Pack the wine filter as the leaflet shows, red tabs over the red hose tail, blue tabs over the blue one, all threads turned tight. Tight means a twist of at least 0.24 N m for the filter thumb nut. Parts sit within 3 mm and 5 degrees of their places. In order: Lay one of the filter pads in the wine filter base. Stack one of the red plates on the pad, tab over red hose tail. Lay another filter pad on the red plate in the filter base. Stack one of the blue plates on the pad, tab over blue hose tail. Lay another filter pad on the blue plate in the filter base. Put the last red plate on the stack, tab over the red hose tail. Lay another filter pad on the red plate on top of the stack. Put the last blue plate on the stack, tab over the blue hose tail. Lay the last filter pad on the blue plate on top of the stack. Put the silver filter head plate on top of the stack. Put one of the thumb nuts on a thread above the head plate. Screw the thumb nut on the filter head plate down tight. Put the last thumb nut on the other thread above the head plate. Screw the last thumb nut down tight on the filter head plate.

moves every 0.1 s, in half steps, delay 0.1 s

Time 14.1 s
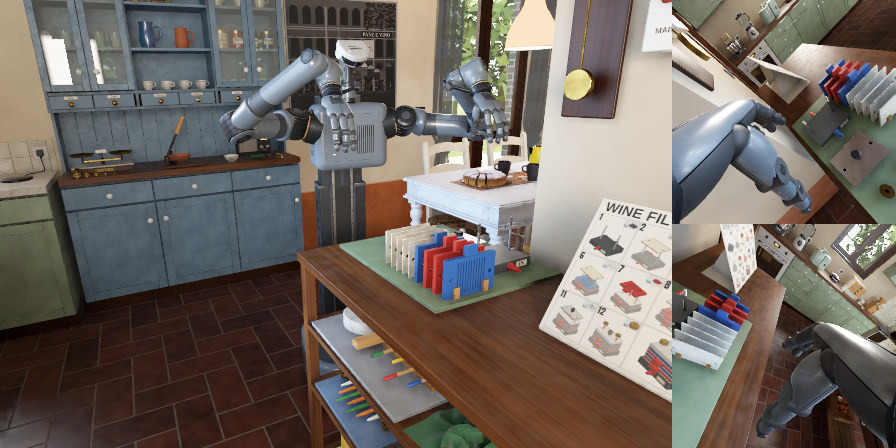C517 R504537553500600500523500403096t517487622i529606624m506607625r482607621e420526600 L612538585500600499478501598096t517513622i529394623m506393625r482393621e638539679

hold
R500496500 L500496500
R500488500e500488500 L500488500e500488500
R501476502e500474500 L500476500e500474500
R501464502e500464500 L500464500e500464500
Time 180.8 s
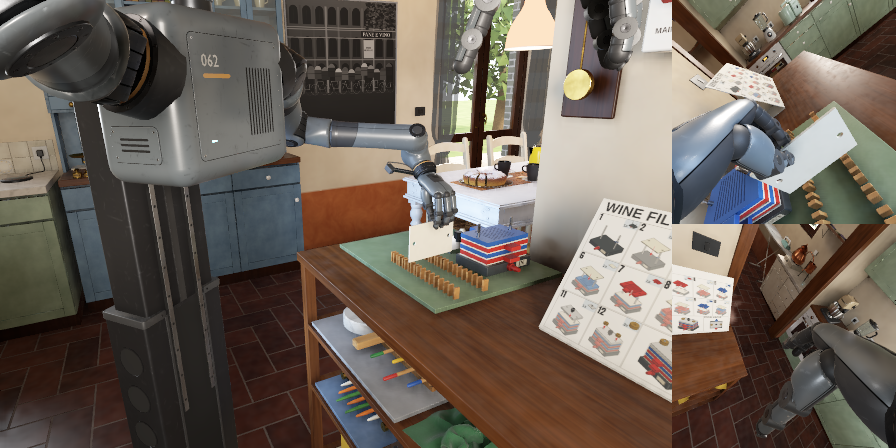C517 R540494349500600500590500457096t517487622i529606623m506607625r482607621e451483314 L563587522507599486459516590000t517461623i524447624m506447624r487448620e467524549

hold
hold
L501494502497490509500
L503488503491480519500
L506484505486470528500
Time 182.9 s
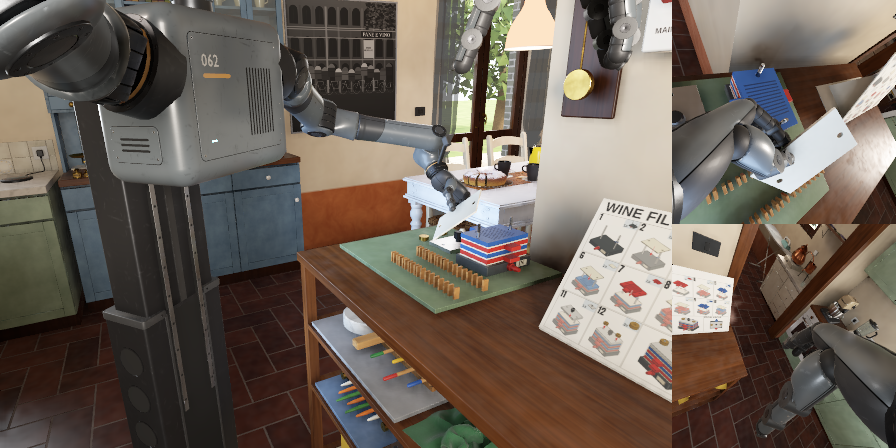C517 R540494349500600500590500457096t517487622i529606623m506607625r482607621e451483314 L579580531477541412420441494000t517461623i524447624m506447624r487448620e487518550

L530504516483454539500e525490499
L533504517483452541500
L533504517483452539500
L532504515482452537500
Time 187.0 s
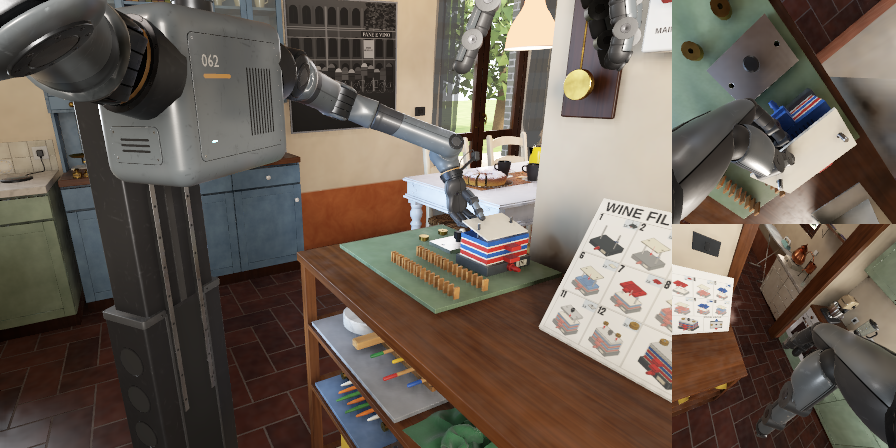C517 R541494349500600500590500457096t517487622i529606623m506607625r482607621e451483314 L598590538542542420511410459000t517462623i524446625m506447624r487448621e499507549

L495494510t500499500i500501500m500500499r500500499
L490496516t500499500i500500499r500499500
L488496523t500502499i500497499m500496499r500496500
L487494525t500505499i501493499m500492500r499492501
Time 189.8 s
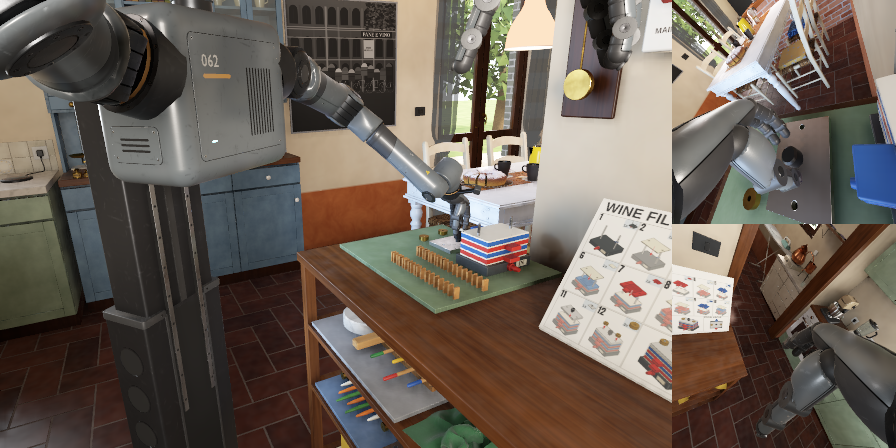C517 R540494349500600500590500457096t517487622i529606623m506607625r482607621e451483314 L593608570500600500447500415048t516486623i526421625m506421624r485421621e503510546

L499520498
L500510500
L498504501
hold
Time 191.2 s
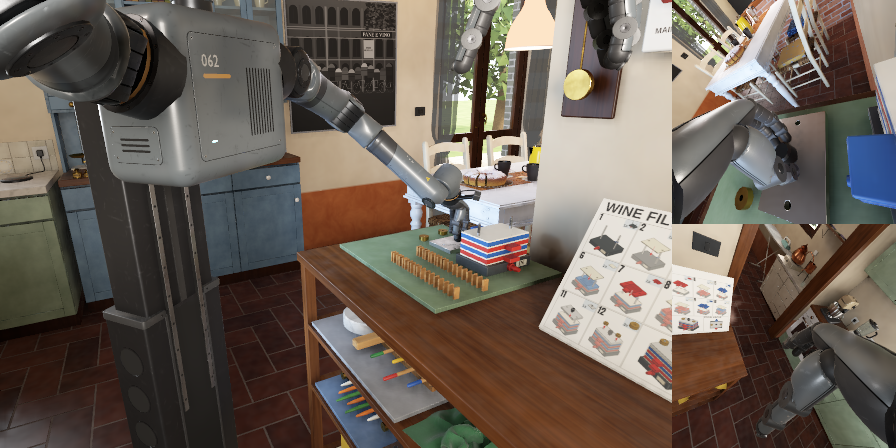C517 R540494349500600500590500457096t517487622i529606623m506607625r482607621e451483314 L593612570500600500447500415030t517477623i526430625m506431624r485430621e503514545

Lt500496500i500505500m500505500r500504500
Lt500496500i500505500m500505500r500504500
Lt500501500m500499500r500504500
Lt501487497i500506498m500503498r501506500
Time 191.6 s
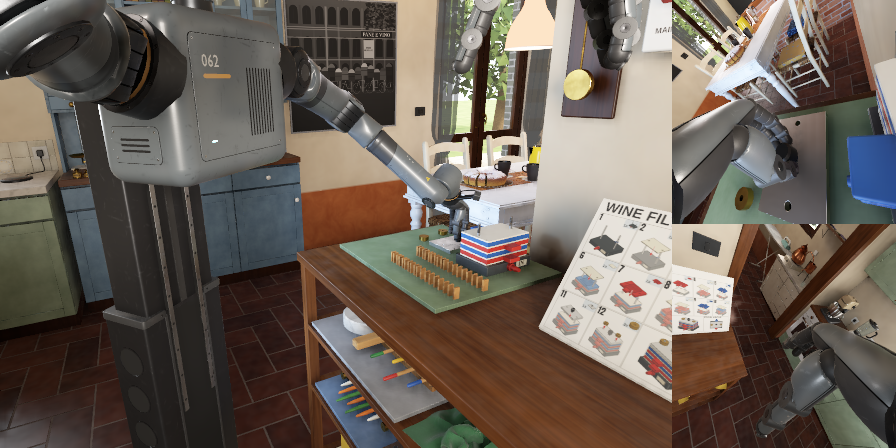C517 R540494349500600500590500457096t517487622i529606623m506607625r482607621e451483314 L593612570500600500447500415023t517475624i525435625m506435625r486435621e503514545

Lt503473491i499513495m500507497
Lt503470490i499514495m500509497
Lt503475491i499513495m500508497
Li499514495m500509497r500501500
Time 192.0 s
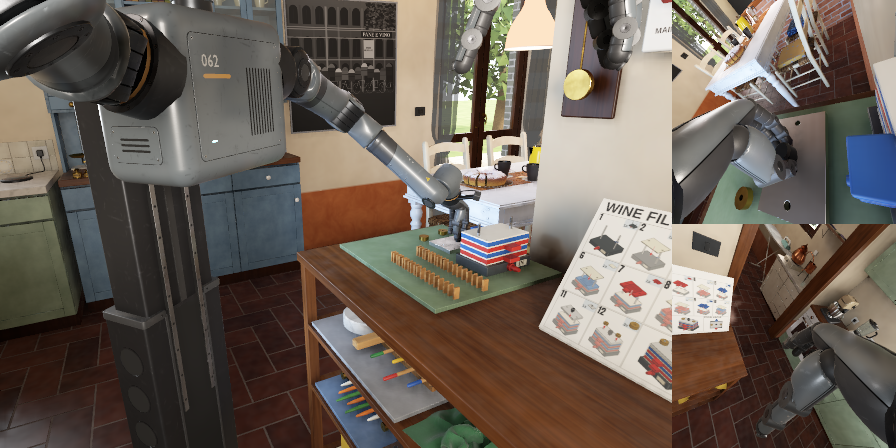C517 R540494349500600500590500457096t517487622i529606623m506607625r482607621e451483314 L593612570500600500447500415019t516472623i525436624m506435624r486440621e503514545

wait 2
L500500500
L500498500
L500482500
L500458500498502501500
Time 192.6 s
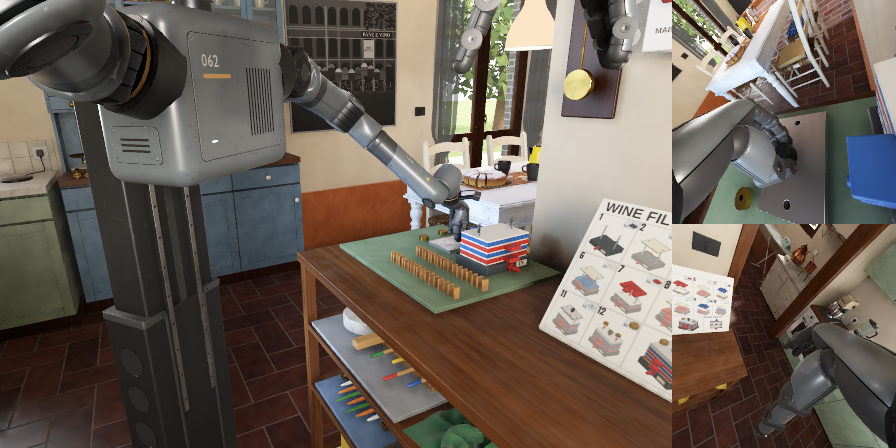C517 R540494349500600500590500457096t517487622i529606623m506607625r482607621e451483314 L593611570500600500447500415019t516471623i525436624m506435625r486441621e503514545

L503420497496502499500t504473490i499517494m500511496e499426523
L507390489490502501500t505469488i498519493m500512495e503400522
L517378467482502503500t505466485i498521492m500513494e505390511
L526384442478502503500
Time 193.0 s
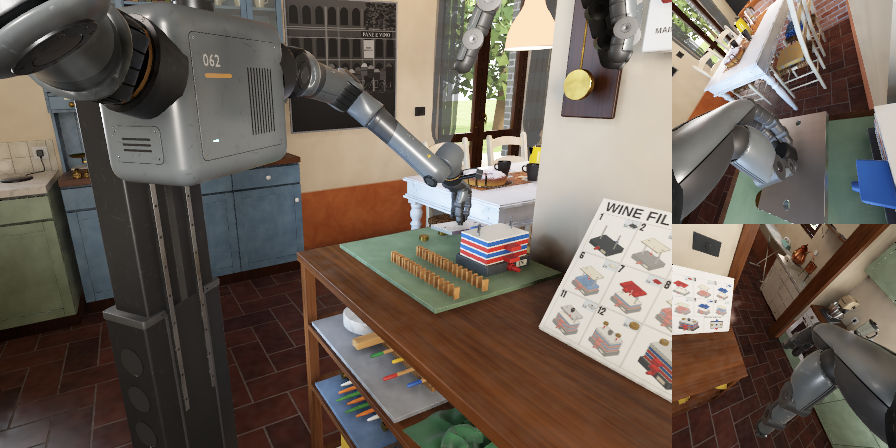C517 R541494349500600500590500457096t517487622i529606623m506607625r482607621e451483314 L594594569499600495446495416019t516471623i525436624m506435625r486441621e503500549

L534406414484502503500m500513495
L539428396t506467486
L537452382506498500500
L532472381516496497500
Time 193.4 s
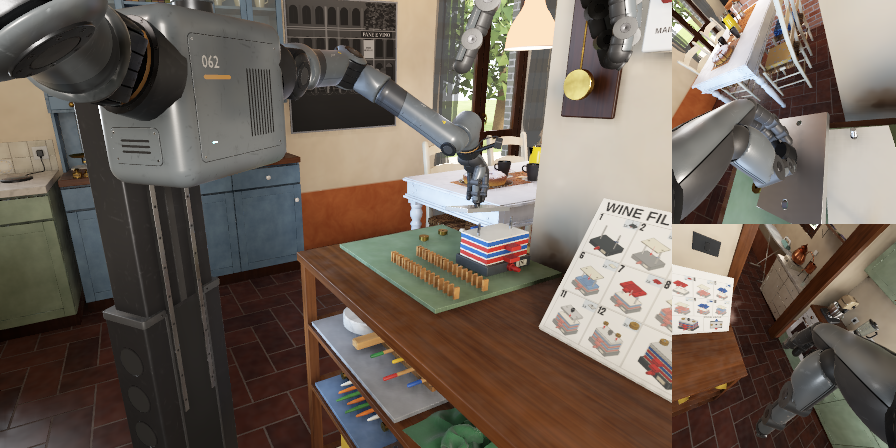C517 R541494349500600500590500457096t517487622i529606623m506607625r482607621e451483314 L602577549498599487446488417019t515470623i525436624m506435625r486441621e506487548

L522490401520496496500
L514496431518498497500
R498500501 L504498465510498497500
L501498489
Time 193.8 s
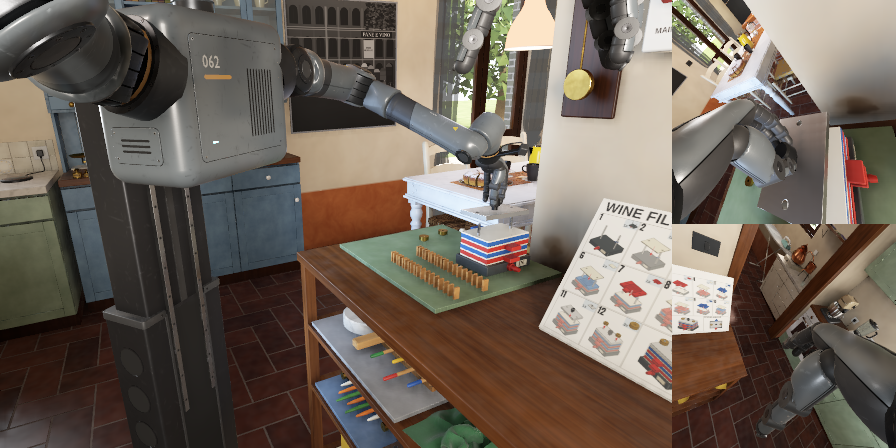C517 R541494349500600500590500457096t517487622i529606623m506607625r482607621e451483314 L606575531501600500448500415019t516470623i525436624m506435625r486441621e511498545

L498498501500500500500
hold
hold
L499500498502498499500
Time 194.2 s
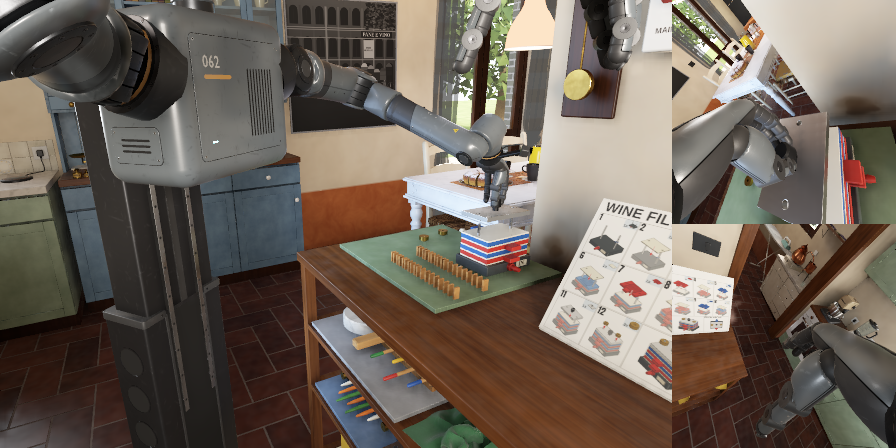C517 R541494349500600500590500457096t517487622i529606623m506607625r482607621e451483314 L606575531501600500448501414019t516470623i525436624m506435625r486441621e512499544

L503504495503496501500
R497500497 L502506493503496501500
L503504495504496501500
L499506498504496501500t507467486m500514494
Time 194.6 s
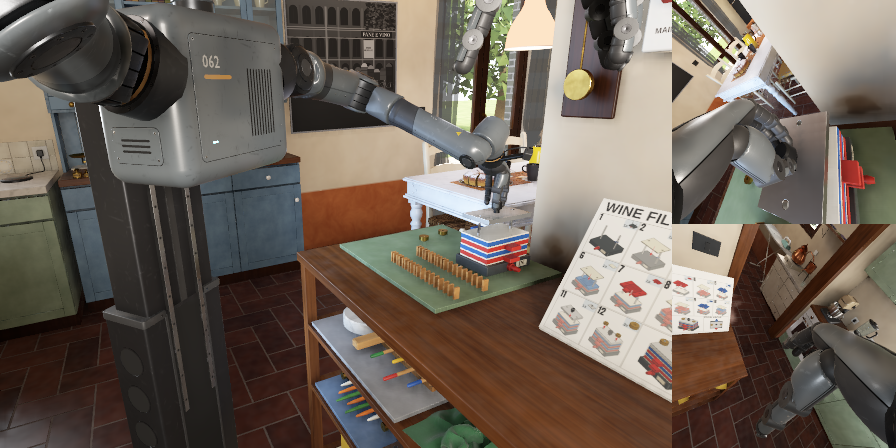C517 R541494349500600500590500457096t517487622i529606623m506607625r482607621e451483314 L607577530500600502450502413019t516470623i525436624m506435625r486441621e513502543

L499506498
L499506498
L499506498
L497508499
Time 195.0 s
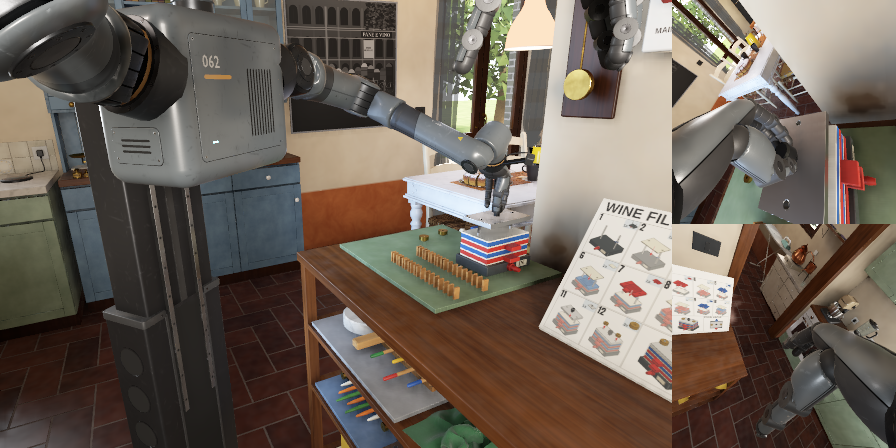C517 R541494349500600500590500457096t517487622i529606623m506607625r482607621e451483314 L607579530500600503452503413019t516471623i525436625m506435625r486441621e514504542

L498508501
L498506501
L499506498
L499506498
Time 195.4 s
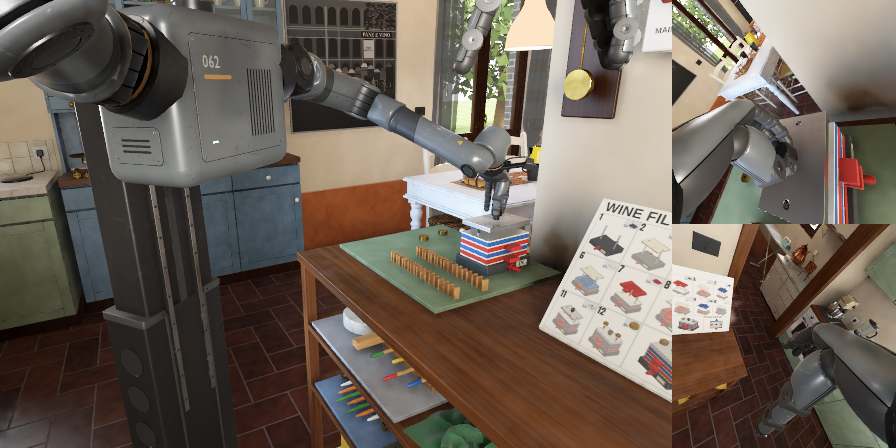C517 R541494349500600500590500457096t517487622i529606623m506607625r482607621e451483314 L607582530500600503451503413019t517471623i525436625m506435625r486441621e514506541

L497506499
L498506501e505502496
L498506501e505500496
L499506498e503502497
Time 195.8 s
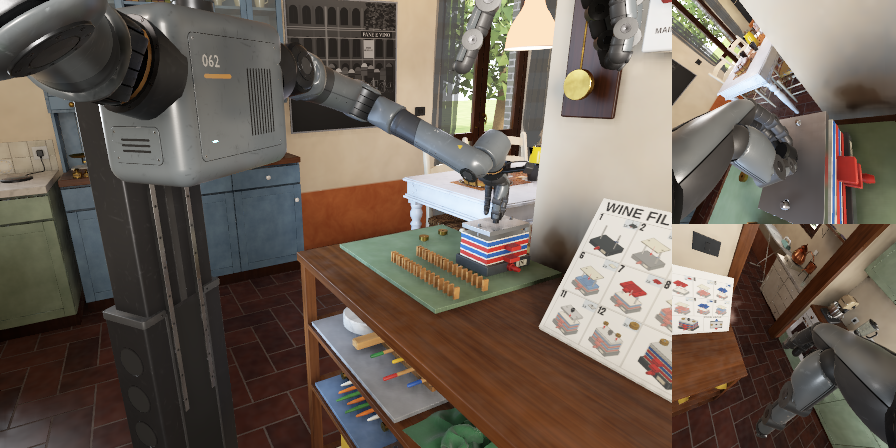C517 R541494349500600500590500457096t517487622i529606623m506607625r482607621e451483314 L607584530500600503452503413019t517471623i525436625m506435625r486441621e514507541

L497506499
L498506501
L498506501
L497508499
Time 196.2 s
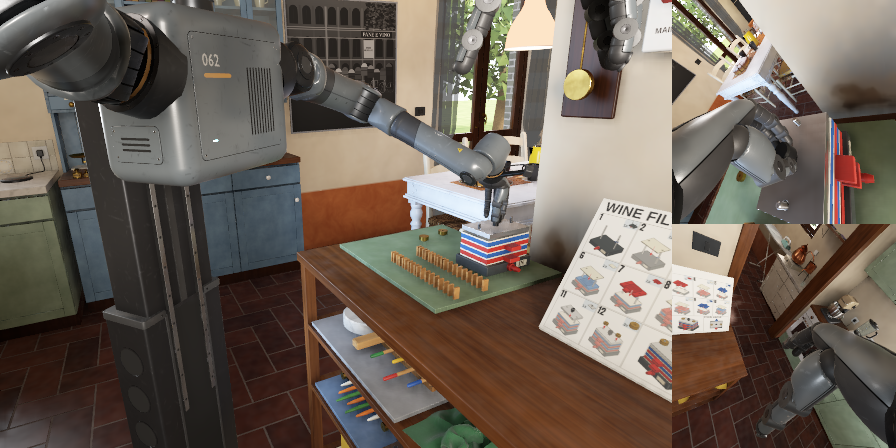C517 R541494349500600500590500457096t517487622i529606623m506607625r482607621e451483314 L607586530500600503451503413019t517471623i525436625m506435625r486441621e514508540

L499506498
hold
hold
hold
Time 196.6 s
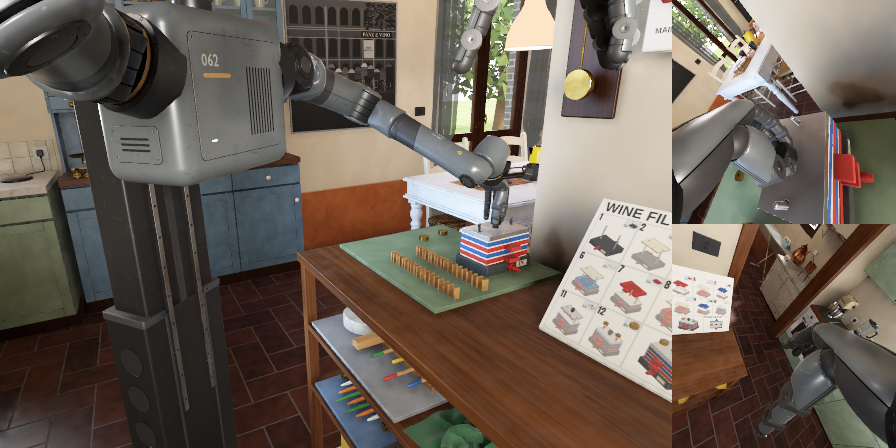C517 R540494349500600500590500457096t517487622i529606623m506607625r482607621e451483314 L607587530500600503451503413019t517471623i525436625m506435625r486441621e515509540

hold
L500496500
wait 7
L497500499t504476492i499515495m500510496
L497502499t501493498i500505499m500503499
L498504501t500501500i500499500m500499500r500499500
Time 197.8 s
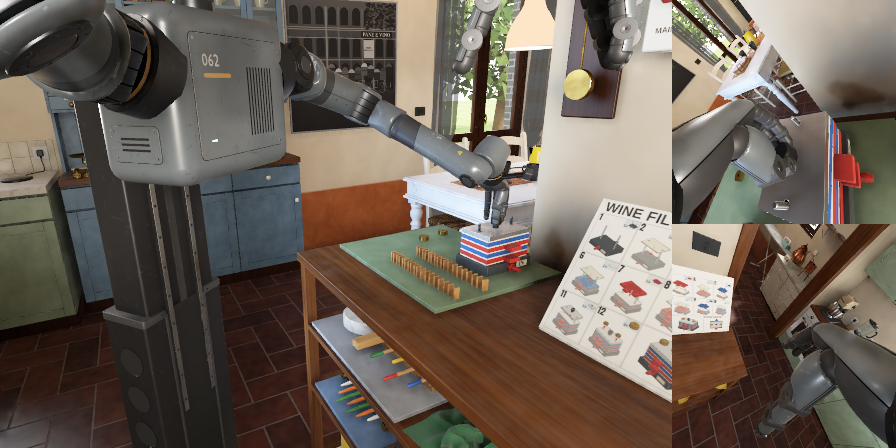C517 R540494349500600500590500457096t517487622i529606623m506607625r482607621e451483314 L607587530500600503451503413019t516471623i525435625m506435625r486441621e515509540

Lt500501500i500499500m500499500r500498500
Lt500501500i500498500m500498500r500497500
Lt500502500i500498500m500498500r500497500
L500502500t500506500i501494500m500494500r499492500
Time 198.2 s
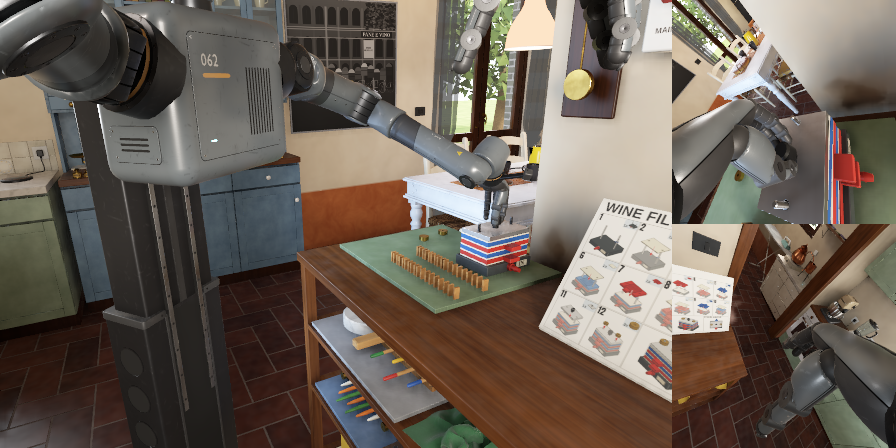C517 R540494349500600500590500457096t517487622i529606623m506607625r482607621e451483314 L607588530500600503451503413024t516473623i525433625m506433625r486439621e515509539

Lt501510500i501491500m500492500r499487500
Lt501507501i501494500r499489500
Lm500497500r499493500
Lr500497500
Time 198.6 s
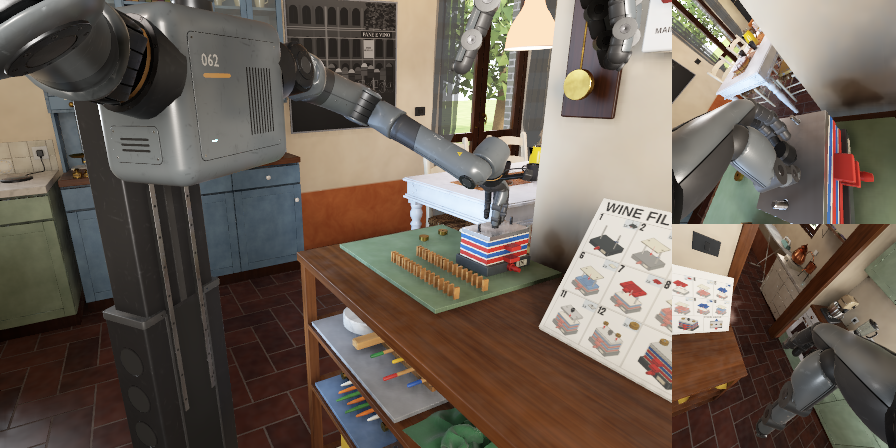C517 R540494349500600500590500457096t517487622i529606623m506607625r482607621e451483314 L607588530500600503451503413040t517482624i526425625m506425625r485427621e515510539

hold
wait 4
L500496500
L500490500
L500484500
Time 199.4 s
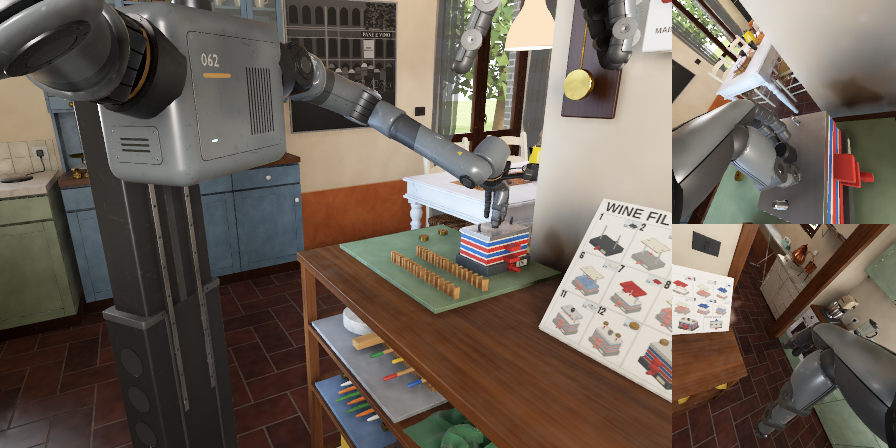C517 R540494349500600500590500457096t517487622i529606623m506607625r482607621e451483314 L607587530500600503452503413040t517482624i526425625m506425625r485425621e515509539

L498472501
L497464503t500502500i500498500m500498500r500498500
L491468518499500504500t500503500i500496500m500497500r500496500
L481482541499502511500
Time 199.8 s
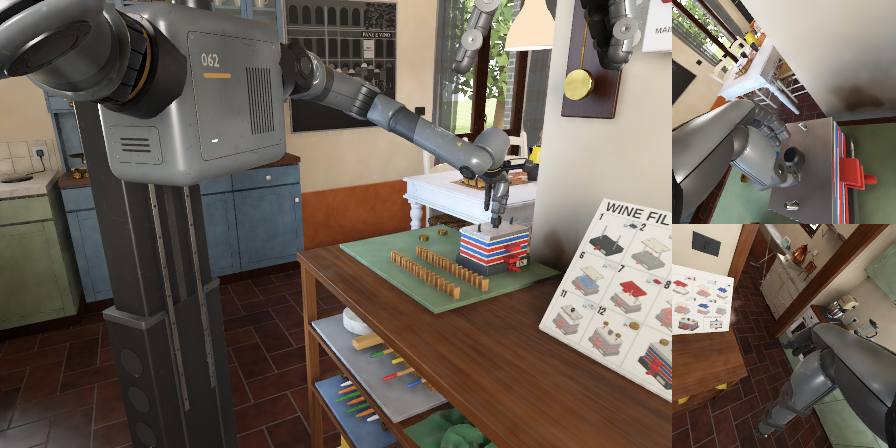C517 R540494349500600500590500457096t517487622i529606623m506607625r482607621e451483314 L606581530500600503451503413042t517483624i526424625m506424625r485424621e514506541

L470502572496502514500i500498500
L461520598496502514500
L459530609497500509500
L461536611498500507500
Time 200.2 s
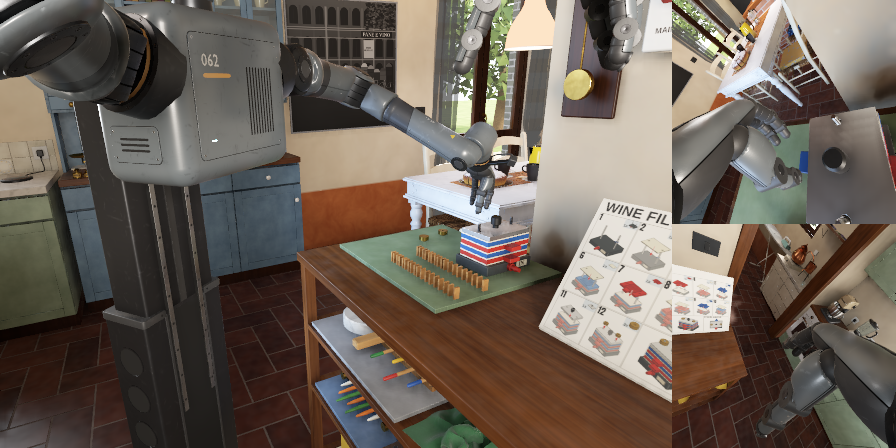C517 R540494349500600500590500457096t517487622i529606623m506607625r482607621e451483314 L599583547490600501450496413046t517485624i526422625m506422625r485421621e510499545

L465540611499498503500
L469542610499494498500e485502507
L471544609500492494500
L472546607501492491500
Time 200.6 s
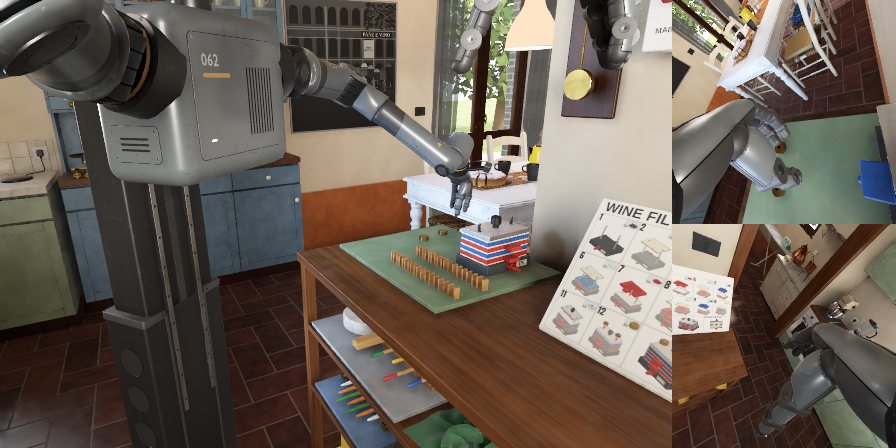C517 R540494349500600500590500457096t517487622i529606623m506607625r482607621e451483314 L592592571489599500453495412046t517485624i526422625m506422625r485421621e506498548

L474554604502490487500
L480558592502490485500
L489554564503492489500
L494542535502494493500
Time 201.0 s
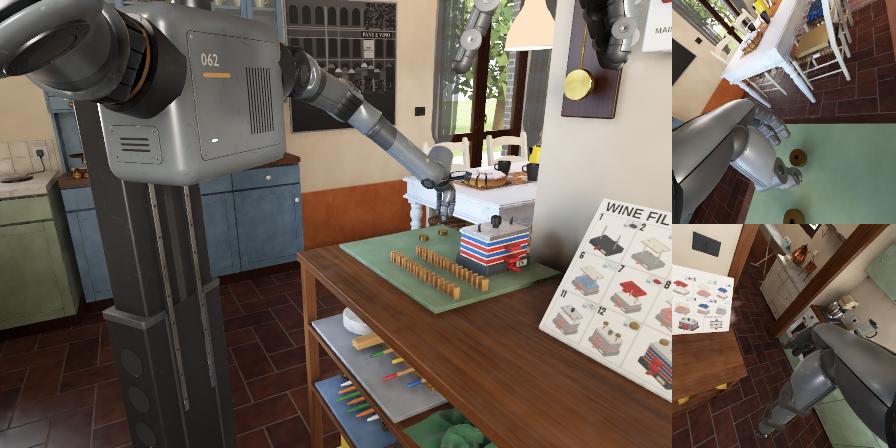C517 R540494349500600500590500457096t517487622i529606623m506607625r482607621e451483314 L588604593498600499459498409046t517485624i526422625m506422625r485421621e503507547

L500524513501496496500
hold
hold
hold
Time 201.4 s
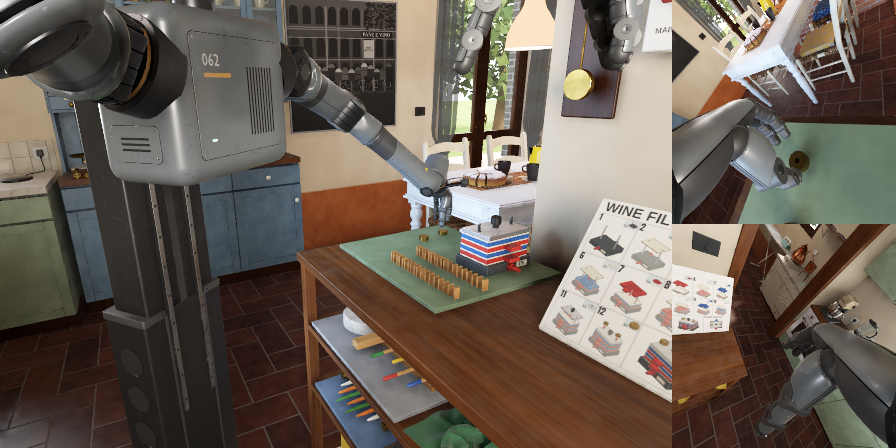C517 R540494349500600500590500457096t517487622i529606623m506607625r482607621e451483314 L588608596500600500461500408046t517485624i526422625m506422625r485421621e504514545

L499512496
L498524494
L501530496
L500526500
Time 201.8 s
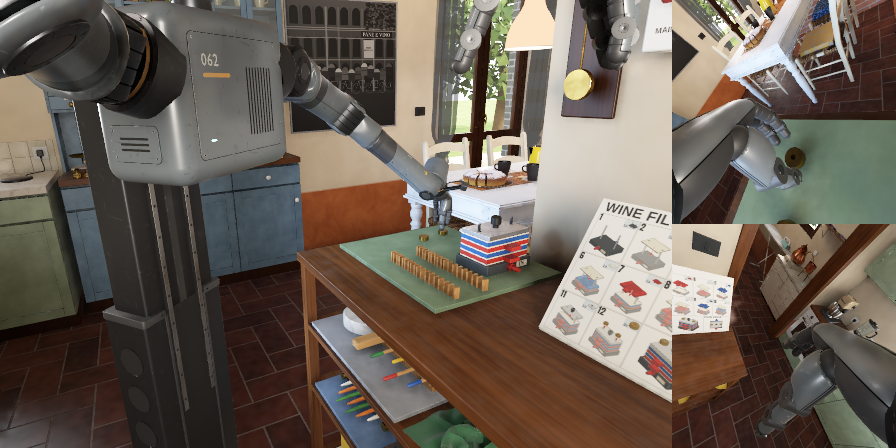C517 R540494349500600500590500457096t517487622i529606623m506607625r482607621e451483314 L587611595500600500461500408046t517485624i526422625m506422625r485421621e504516544

L499522498
L500518500
L500512500
hold
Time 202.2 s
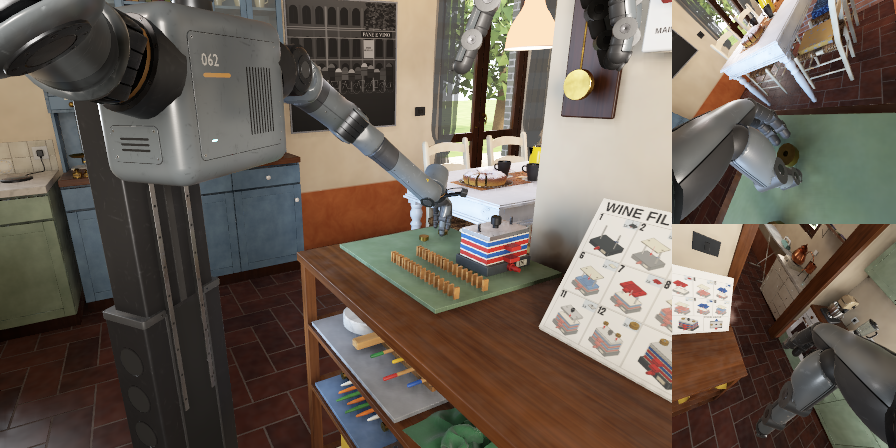C517 R540494349500600500590500457096t517487622i529606623m506607625r482607621e451483314 L588616595500600500461500408046t517485624i526422625m506422625r485421621e506521540

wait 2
Lt500493500i500505500m500506500r500505500
hold
Li499505500m500506500
Lt500494500i499506500m500506500r500505500
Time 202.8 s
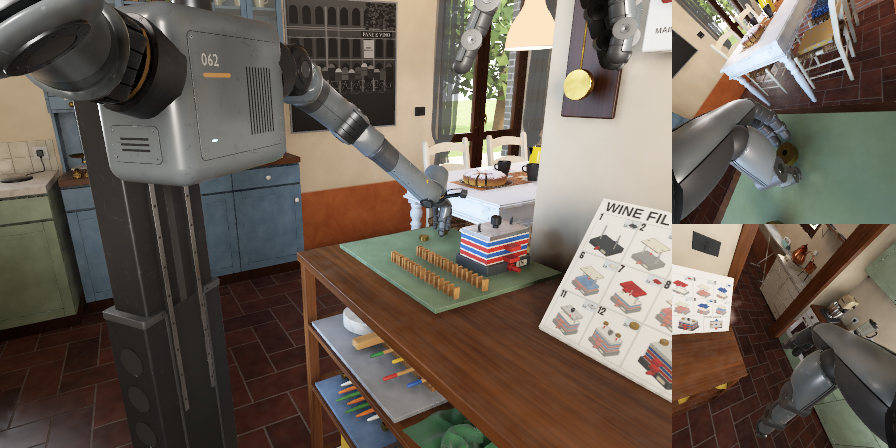C517 R540494349500600500590500457096t517487622i529606623m506607625r482607621e451483314 L587616595500600500461500408038t517480624i526425625m506426625r485425621e506521540

Lt500495500i499506500m500506500
Lt500494500i499506500m500506500r500504500
Lt500495499i499506499r500504500
Lt500499499i499506499m500501499r500504500
